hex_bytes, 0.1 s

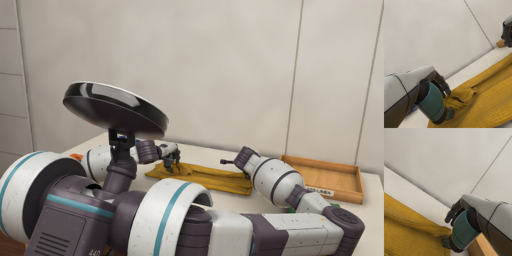R 279 645 1437, 18 88 44, 32 -48 82, 34, tips 22 30 153, 30 85 154, 6 85 154. L -70 635 1472, 18 86 47, -31 50 -81, 34, tips 21 -31 153, 30 -86 155, 6 -85 154. Base. Camera 1487, 1 30 96, 100 -3 0

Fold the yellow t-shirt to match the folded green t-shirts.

8037F180E8558007FFB688008008008008008008008008008008158037AA7FF800B5F800800800800800800800800800800800800
